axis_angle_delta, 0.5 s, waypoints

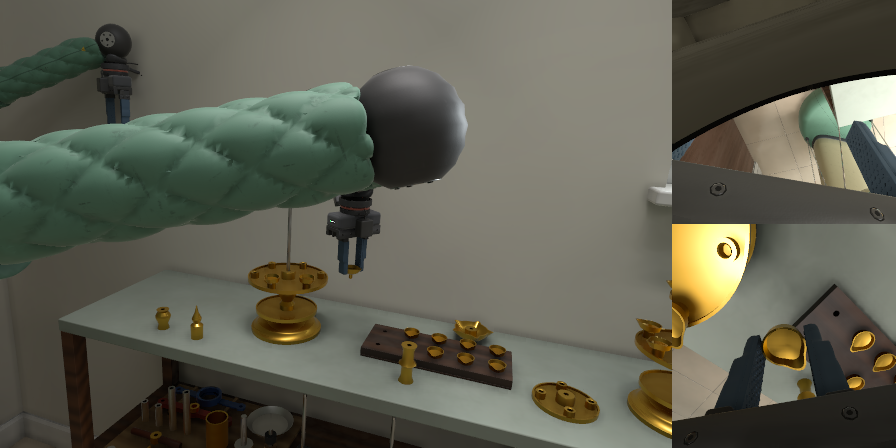R 814 -175 170, 0 -1 -100, 100 -10 0, 33. L 562 522 431, 0 0 -100, 0 -100 0, 110. Base. Camera 150 -852 500, 65 72 -24, 75 -66 6

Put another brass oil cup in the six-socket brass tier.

right position: -1.9 6.6 2.2; rotation: 0.01 0.00 1.00 33.8; gripper: 0.0
left position: 0.0 0.0 0.0
base: 0.0 0.0 0.0
